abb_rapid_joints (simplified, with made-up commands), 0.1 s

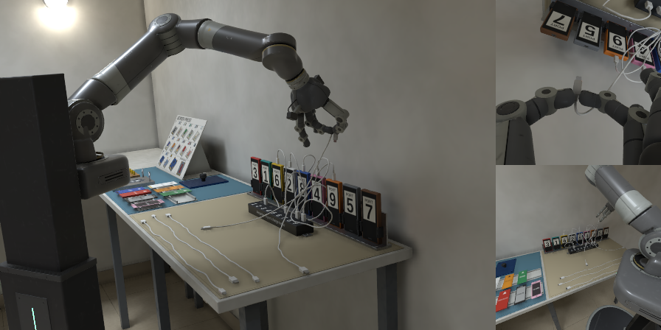R joints 15 54 -78 98 -67 -78 17, 428 -593 319, 47 -33 -82, 40 91 -14, 4, tips 0 -16 159, 30 94 176, 0 11 160, -30 95 176. Torso joints 869. Base. Camera -991 -1081 537, 86 47 -19, 46 -88 -7
MoveAbsJ [14.6,54.2,-77.7,98.0,-66.8,-77.8,16.6], v10, fine, tool0;
g_MoveTo 3.7;
Set_thumb [0.0,-16.5,159.5];
Set_index [30.3,94.1,176.0];
Set_middle [0.0,10.5,160.5];
Set_ring [-30.3,94.7,175.9];
Set_torso [869.0];
Set_base [0.0,0.0,0.0];

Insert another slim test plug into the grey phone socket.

MoveAbsJ [15.8,55.6,-72.2,100.6,-55.4,-72.3,14.1], v300, fine, tool0;
g_MoveTo 0.1;
Set_thumb [0.0,-2.6,150.6];
Set_index [30.3,94.2,175.9];
Set_middle [0.0,-8.9,148.0];
Set_ring [-30.3,95.2,175.9];
